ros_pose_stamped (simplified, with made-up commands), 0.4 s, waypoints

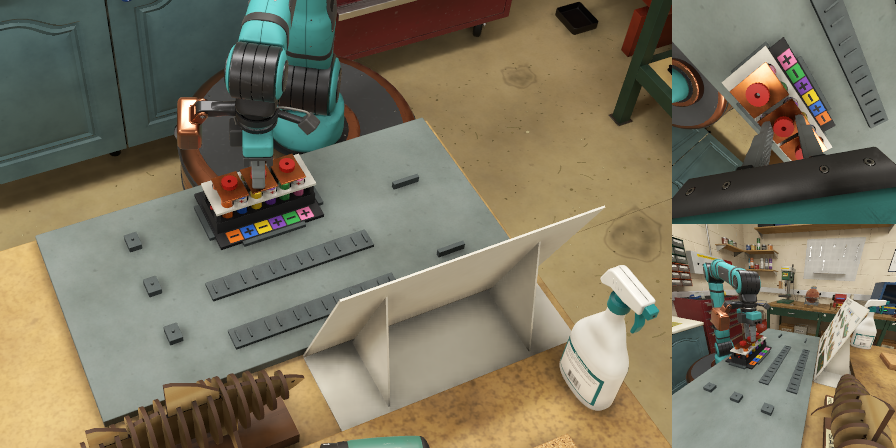R 604 -232 108, 0 0 -100, 98 -20 0, 33. Base. Camera 1774 -478 1411, -61 20 -77, 26 96 5
pose: {position: {x: 0.6038, y: -0.2316, z: 0.1078}, orientation: {x: -0.776, y: -0.631, z: 0.000, w: 0.003}}
gripper: {position: 0.0326}
base: {forward: 0.0000, left: 0.0000, turn_left: 0.000}

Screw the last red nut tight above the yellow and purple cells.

pose: {position: {x: 0.6038, y: -0.2321, z: 0.1079}, orientation: {x: -0.369, y: -0.929, z: 0.002, w: 0.000}}
gripper: {position: 0.0000}
base: {forward: -0.0001, left: 0.0000, turn_left: 0.000}
